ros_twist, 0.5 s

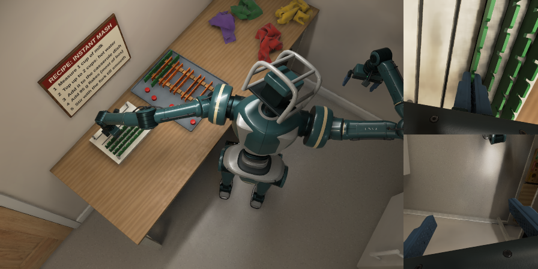R 313 -364 1161, 0 0 -100, 0 100 0, 110. L -101 750 855, 3 -1 -100, -38 -92 0, 3. Base. Camera -610 72 2379, 38 14 -91, 27 -96 -3

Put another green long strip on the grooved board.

right_twist: {linear: {x: 0.000, y: 0.000, z: 0.000}, angular: {x: 0.00, y: 0.00, z: 0.00}}
right_gripper: {position: 0.110}
left_twist: {linear: {x: -0.001, y: 0.001, z: -0.013}, angular: {x: 0.02, y: 0.06, z: 0.00}}
left_gripper: {position: 0.000}
cmd_vel: {linear: {x: 0.000, y: 0.000}, angular: {z: 0.000}}
